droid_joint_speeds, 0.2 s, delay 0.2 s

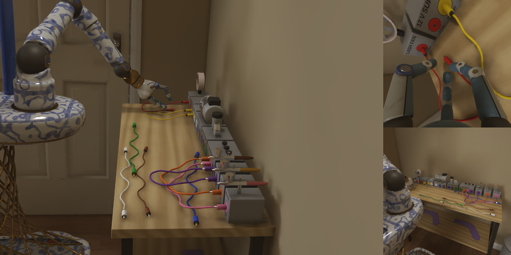R joints -77 57 -40 111 15 -17 -143, 556 363 35, 74 16 -65, -63 -13 -76, 24, tips 0 -32 147, 12 7 146, -12 7 147. Torso joints 532. Base. Camera 421 -1585 660, 13 93 -35, 99 -11 6

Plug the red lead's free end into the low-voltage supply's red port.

[0.48, -0.06, 0.34, 0.07, -0.66, -0.45, -0.06, 0.83, 0.000, 0.000, 0.000, 0.000, 0.000, 0.000, 0.000, 0.000, 0.000, 0.000, 0.000, 0.000, 0.00]
